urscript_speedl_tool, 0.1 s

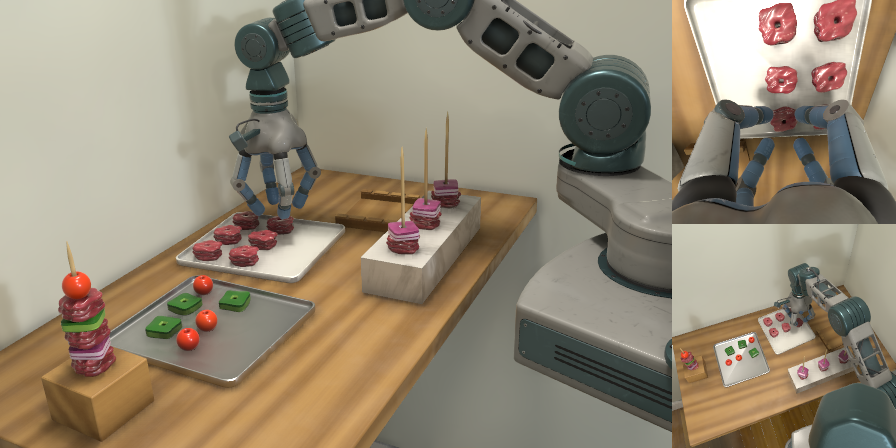R -119 451 1132, 0 100 0, -32 1 95, 47, tips 0 -33 157, 33 0 158, 0 33 157, -33 0 158. Base. Camera 507, -2 40 92, 100 5 0

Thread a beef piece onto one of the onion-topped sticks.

speedl(in_tool([-0.001, 0.006, 0.082, 0.00, 0.00, 0.00]), a=5)
rq_move(181)
set_thumb([0.000, 0.000, 0.000])
set_index([0.000, 0.000, 0.000])
set_middle([0.000, 0.000, 0.000])
set_ring([0.000, 0.000, 0.000])
set_base([0.000, 0.000, 0.00])
